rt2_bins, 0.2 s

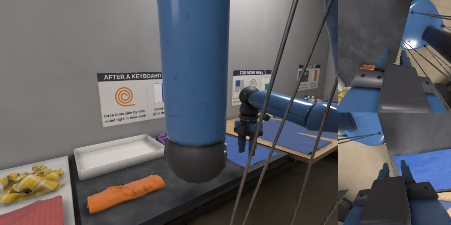R 299 -227 81, 0 0 -100, 100 -1 0, 35. L 300 -27 82, 1 0 -100, -100 0 -1, 35. Base. Camera -127 381 388, 84 -50 -20, -51 -86 -4

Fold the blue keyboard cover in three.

0 128 128 128 127 128 128 168 128 128 128 127 130 128 168 128 128 128
